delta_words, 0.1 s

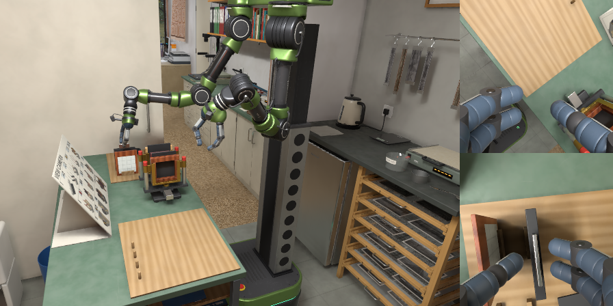R -504 580 1511, -26 97 -1, -36 -9 93, 23, tips 0 -21 145, 12 20 147, -12 20 146. L -69 407 1073, -23 97 -11, -93 -19 31, 25, tips 0 22 145, 12 -21 147, -12 -21 147. Base. Camera 1605, 2 38 93, 100 -4 0

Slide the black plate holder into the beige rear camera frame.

R right 1 down 11 tipaway 0 close 6t500503500i500495500m500496500 L right 0 tipaway 0 open 1t500499500i500501500m500501500 B500500500
